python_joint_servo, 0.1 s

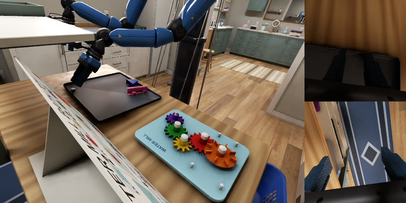R joints 34 17 96 1 -102 151, 488 -489 121, 17 -9 -98, -10 -99 7, 94. L joints -37 29 59 -21 -54 -145, 639 -119 65, 63 -10 -77, -15 -99 0, 36. Torso joints 781. Camera 938 516 377, -69 -51 -51, -64 76 9
right.servo_j([0.601, 0.302, 1.674, 0.024, -1.788, 2.641])
right.gripper.move(0.094)
left.servo_j([-0.642, 0.502, 1.038, -0.374, -0.949, -2.526])
left.gripper.move(0.036)
torso.move(0.781)

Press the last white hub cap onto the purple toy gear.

right.servo_j([0.600, 0.302, 1.675, 0.024, -1.789, 2.641])
left.servo_j([-0.675, 0.585, 0.875, -0.404, -0.857, -2.491])
